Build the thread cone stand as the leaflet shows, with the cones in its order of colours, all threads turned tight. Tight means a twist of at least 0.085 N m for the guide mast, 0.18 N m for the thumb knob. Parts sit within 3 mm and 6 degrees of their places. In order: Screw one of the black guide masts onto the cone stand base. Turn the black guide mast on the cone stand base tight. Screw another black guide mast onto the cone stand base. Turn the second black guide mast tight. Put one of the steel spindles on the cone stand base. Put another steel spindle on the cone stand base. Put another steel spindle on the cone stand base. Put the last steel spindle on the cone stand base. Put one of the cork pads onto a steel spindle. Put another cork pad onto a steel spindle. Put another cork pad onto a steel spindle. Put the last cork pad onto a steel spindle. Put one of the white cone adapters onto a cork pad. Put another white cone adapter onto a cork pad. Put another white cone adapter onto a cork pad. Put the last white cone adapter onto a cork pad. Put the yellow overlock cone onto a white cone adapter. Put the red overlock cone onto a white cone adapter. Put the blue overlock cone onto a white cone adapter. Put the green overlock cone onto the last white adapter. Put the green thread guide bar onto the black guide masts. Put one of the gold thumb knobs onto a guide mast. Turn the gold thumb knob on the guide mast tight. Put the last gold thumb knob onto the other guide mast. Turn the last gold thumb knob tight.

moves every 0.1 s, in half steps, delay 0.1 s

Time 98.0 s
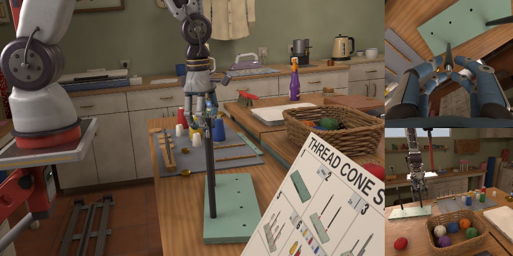C516 R504565489500600500472500404021t519482647i518519646m482512645r482488645e456421484

R500500482500374500500t499501499m500505501r500495501
R503500481500374500500t499501500m500503501r500497501
R508500482500374500500m500502501r500498501
R513500484498374500500
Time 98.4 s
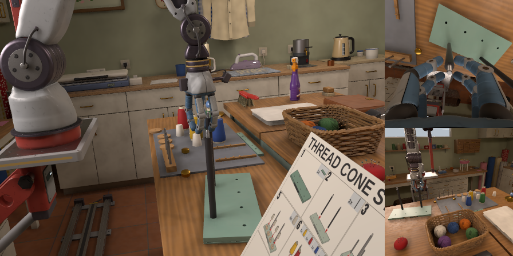C516 R504565485500600500556500417019t518482647i518518646m482517646r482483646e456421482

R516500488498374500500
R516500492500372500500
R519500495500372500500
R520500499500374500500
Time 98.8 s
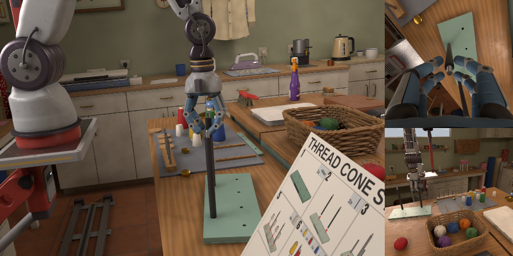C516 R508565483500600500600500490019t518483647i518518646m482517647r482483646e458422481

R519500503500374500500
R516500506500374500500
R516500513500374500500
R514500515500374500500
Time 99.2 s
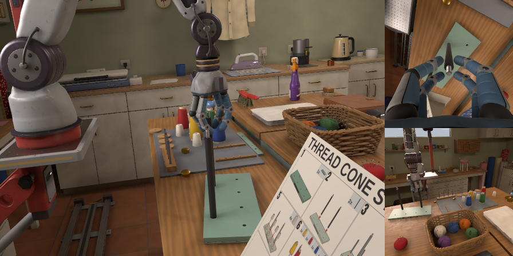C516 R511565484500600500572500570019t518483647i518518646m482517647r482483646e459423482

R511500518500374500500
R506500517500374500500
R501500520500374500500
R497500519500374498500
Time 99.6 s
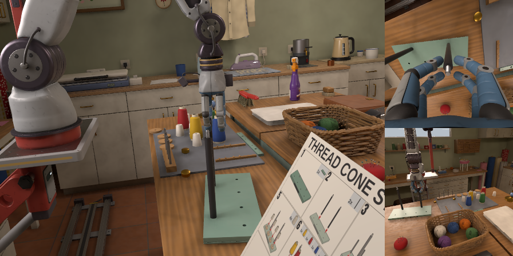C516 R513565488500600500482500598019t518483647i518518646m482517647r482483646e460423483

R492500518500374498500
R489500515498374500500
R487500514498374500500
R486500512500386500500
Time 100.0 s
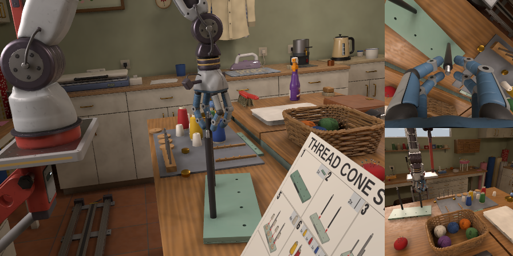C516 R511565491500600500419500558019t518483647i518518646m482517647r482483646e459423485

R487500507500408500500
R490500502500438500500
R494500501500470500500
hold
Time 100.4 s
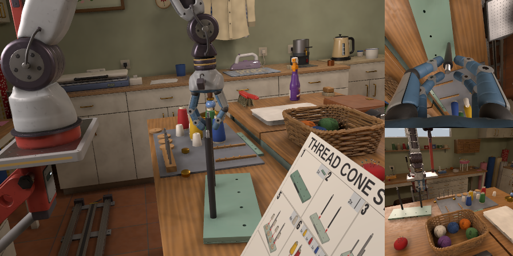C516 R509565492500600500401500515019t518483647i518518646m482517647r482483646e458422486

R500500500
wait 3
R502500500500504500500t500504500i500497500m500497500r500503500
R502500500500508500500t500506500i500496500m500495500r500505500
R502500500500510500500t500506500i500496500
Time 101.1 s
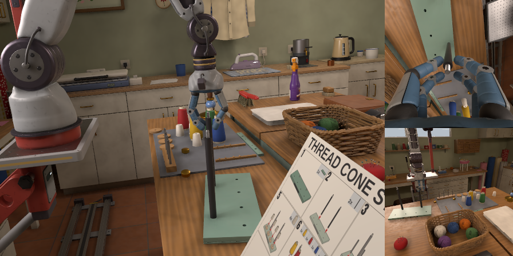C516 R509565492500600500401500516016t518484647i518516646m482516647r482484646e458422486

R500500500500510500500t500500499i500496500m500495500r500505500
R500500500500510500500t500506497i500495498m500495498r500505498
R502500500500514500500t500514494i500484493m500484493r500515493
R506500499500534500500t500522490i500476487m500477487r500523487
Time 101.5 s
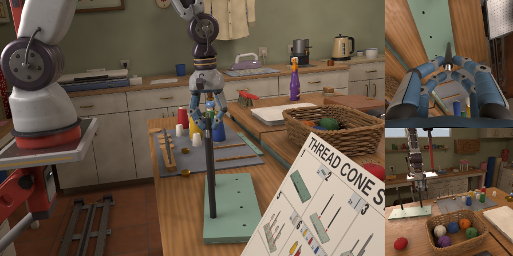C516 R509565492500600500403500523012t518486647i518513646m482509645r482490645e458422486

R507500496500558500500i500475487m500480489r500520489
R511500493500588500500r500518491
R512500489500610500500t500518492i500477489m500484492r500516492
R511500485500622502500i500478489m500485492r500515492
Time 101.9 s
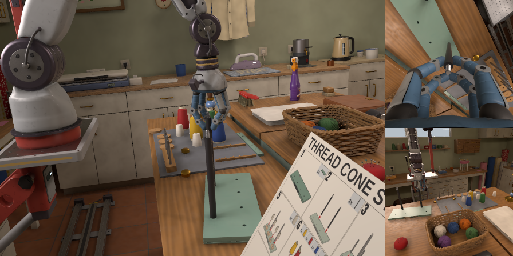C516 R511565491501600500423500564009t518487646i518513646m482505643r482495643e459423485

R508500484502626500500t501517492
R503500481502626500500i500479490m500486493r500514493
R497500480500626500500t501516493i500480491r500513493
R493500481500626502500
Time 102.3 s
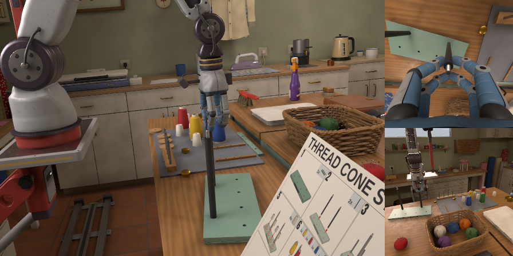C516 R513565487501600500498500600009t518487647i518513646m482505644r482495643e460423483

R490500484500626500500m500487494r500513494
R486500485500626500500
R483500488500626500500
R482500492502626500500t500515493i500481491m500488494r500512494
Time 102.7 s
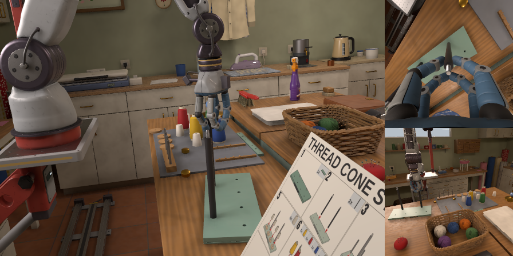C516 R511565484500600500575500566009t518488647i518513646m482505644r482494644e459423481

R479500497502626500500t500515494
R480500501500626500500t500514494i500482492m500489494r500511495
R481500505500626500500t501514494
R482500509500626500500
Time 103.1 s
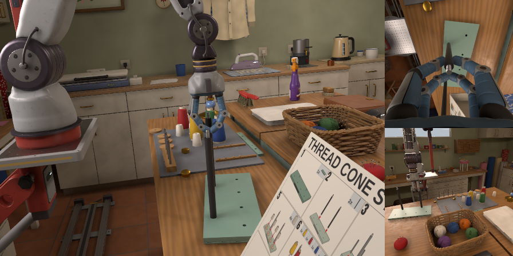C516 R508565483500600500599500485010t518488647i518513646m482505644r482494644e457422481

R483500513502626500500t501513494i500483492m500490495r500510495
R485500516502626500500
R490500519500626500500
R495500520500626500500t500512495
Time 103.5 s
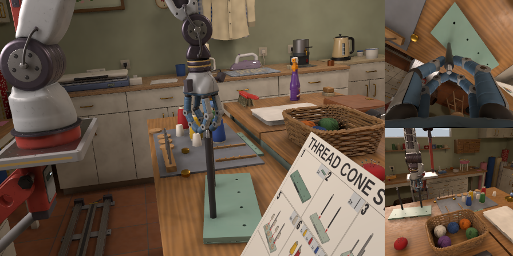C516 R504565485499600500542500409010t518488646i518514646m482506644r482494644e456421482

R497500521500624500500t500513495i499481492
R501500520500624498500
R507500519500626500500
R511500518502626500500
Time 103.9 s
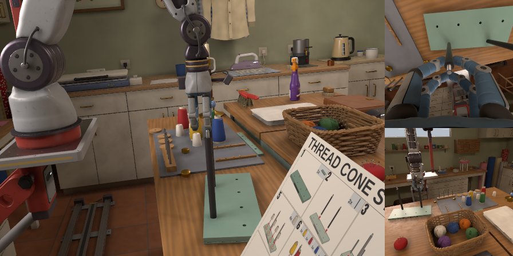C516 R504565489500600500469500405010t518488647i518514646m482506644r482494644e456421484

R512500516502622500500t501512495i499483493m500491496r500509496
R511500512500604500500t501511495i499484493r500508496
R510500506500580500500i499484493m500492496
R507500502500546500500i499485494r500507497
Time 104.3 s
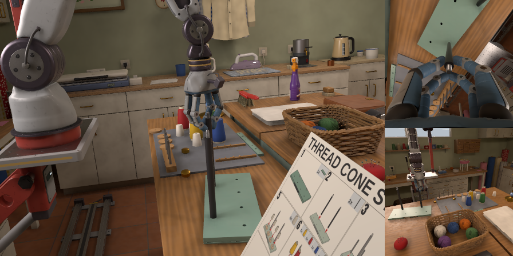C516 R506565492500600500409500459010t519488647i518514646m482506644r482494644e457422485

Ri499485494m500493497
hold
hold
R498500499500496500500t500506498i500492497m500496498r500504498
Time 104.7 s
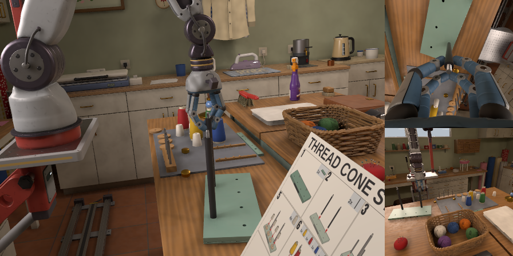C516 R507565492500600500406500466010t519488647i518514646m482506644r482494644e457422485

R498500499500492500500t500501500i500499500m500499500r500501500
R498500499500490500500t500499500i500501500m500501500r500499500
R498500499500486500500
R495500497500466500500t500500499i500501500m500501500r500499500
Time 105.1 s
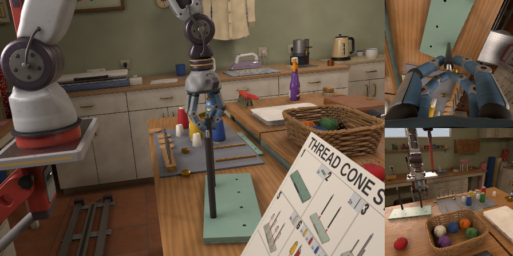C516 R506565492500600500408500460014t519486647i518515646m482507645r482493644e457422485

R493502496500442500500t500500499i500501500r500499500
R489502490500412500500t500496500i500505500m500504500r500496500
R488500486498390500500t500496500
R490498484498378500500m500504500r500496500
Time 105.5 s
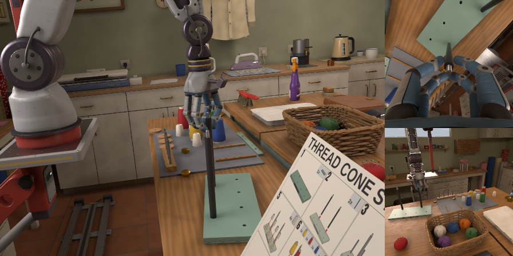C516 R505565490500600500443500418020t519482647i518519646m482510644r482490644e456421484

R494500483500374500500i500501500m500505501r500495501
R497500480500374500500t500501500i500499500m500505502r500495502
R501500481500374500500i500498500m500505502r500496502
R506500482500374500500r500497501
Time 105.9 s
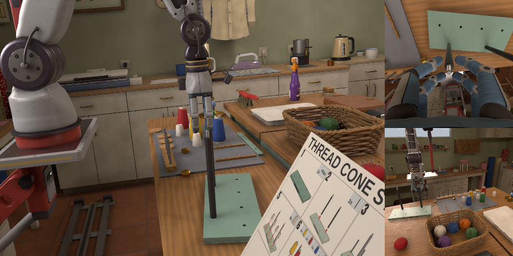C516 R504565486500600500526500403021t519482647i518519646m482516646r482485646e456421483

R510500483500374500500
R513500486498374500500
R516500490498374500500m500501500
R519502493500372500500
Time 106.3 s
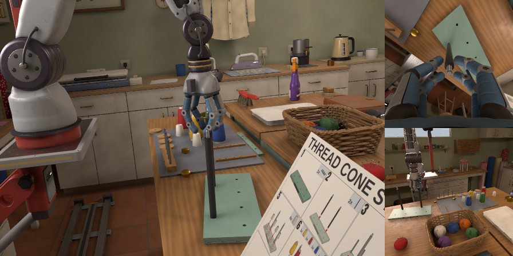C516 R507565483500600500595500468020t519483647i518518646m482517647r482483646e457421481

R519500495500374500500
R521500501500374500500r500499500
R518500506500374500500
R517500510500374500500
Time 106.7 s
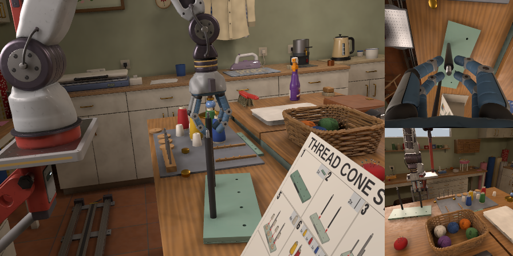C516 R510565483500600500590500543020t519483647i518518646m482518647r482482646e459423481

R514500513500374500500
R512500516498374500500
R509500518500374500500
R505498519500374500500
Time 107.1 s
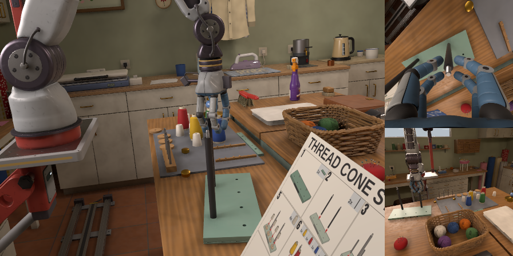C516 R513565486500600500525500597020t519483647i518518646m482518647r482482646e460424483

R499500519500374500500
R495500520500374498500
R492500516500374500500
R489500515500374500500
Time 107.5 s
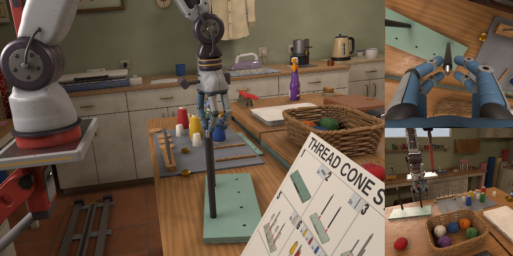C516 R512565490500600500442500581020t519483647i518518646m482518647r482482646e460423485

R486500512500378500500
R486500510500396500500
R487500505500420500500
R492500502500454500500
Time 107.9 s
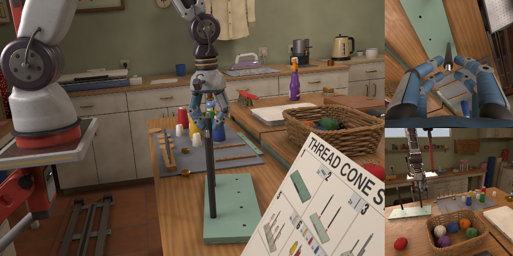C516 R509565492500600500402500518020t519483647i518518646m482518647r482482646e459423486

hold
hold
hold
R500500500500504500500t500504500i500497500m500497500r500503500
R502500500500508500500t500506500i500496500m500495500r500504500
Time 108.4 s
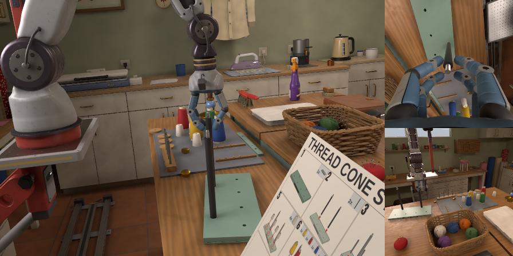C516 R509565492500600500401500515019t519483647i518518646m482518647r482482646e458422486

R502500500500510500500t500506500i500496500m500495500r500504500
R502502500500512500500t500500499i500495500m500495500r500504500
R500502500500512500500t500502499i500499500m500499500r500502500
R502500500500514500500t500510496i500490496m500490496r500509496
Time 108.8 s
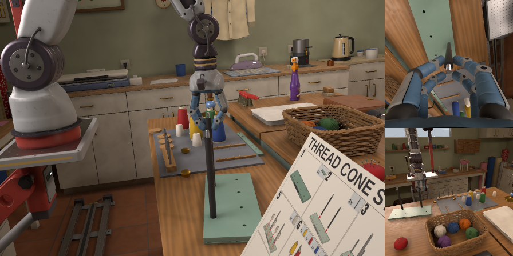C516 R509565492500600500402500522013t519485647i518514647m482512647r482487646e458423486

R504500499500532500500t500518493i500481491m500481491r500518491
R507500496500558500500t500522490i500475487m500476487r500523488
R510500491500588500500t500520491i500476488m500483491r500517492
R512500489500610500500t500518492i500478489m500486492r500514493
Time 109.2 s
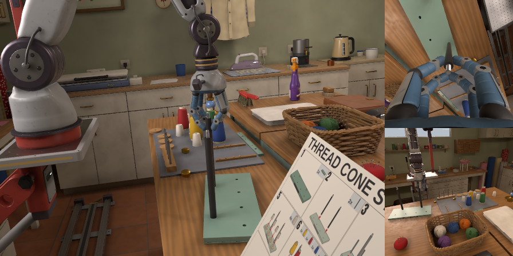C516 R511565491500600500412500548009t519488647i518513646m482505643r482494643e459423485

R509500485500622502500t500516492i500479490m500487493r500513494
R506500484500626500500t500515493i500481491m500488494r500511495
R501500481500628500500i500482492m500489494r500510495
R499500482502628500500t500514494i500483492m500490495
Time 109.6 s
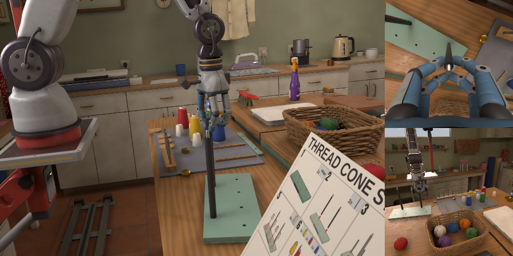C516 R513565488500600500477501597010t518487647i518513646m482505644r482494643e460424484

R495500481502626500500
R490500484500626500500t501514494r500509496
R486500485500626500500m500491495
R484500487502626500500
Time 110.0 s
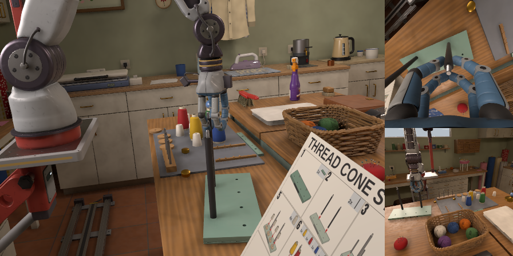C516 R512565484500600500559500580010t518487647i518513646m482505644r482494643e460423482

R482500492502626500500
R481500497500626500500
R480500501500626500500
R479500505502626500500
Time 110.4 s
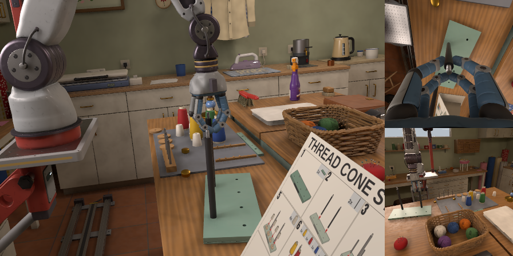C516 R509565483500600499600500507010t518488647i518513646m482505644r482494643e458422481

R482500509502626500500
R484500512500626500500
R487500516500626500500
R490500519500626500500
